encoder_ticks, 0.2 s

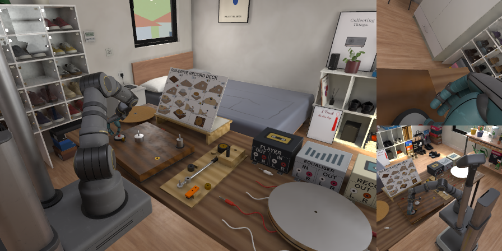R joints -54 41 -18 85 56 62 -110, 349 390 866, 1 0 -100, -50 87 0, 17, tips 13 27 102, 18 56 105, 3 57 105. Torso joints 499. Base. Camera -183 -587 1417, 67 59 -44, 65 -76 -2
1439,2510,1847,3016,2689,2754,793,17,13,27,102,18,56,105,3,57,105,499,0,0,2048

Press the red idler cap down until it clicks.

1450,2530,1856,3019,2700,2747,773,41,10,2,105,18,56,105,3,57,105,498,0,0,2048
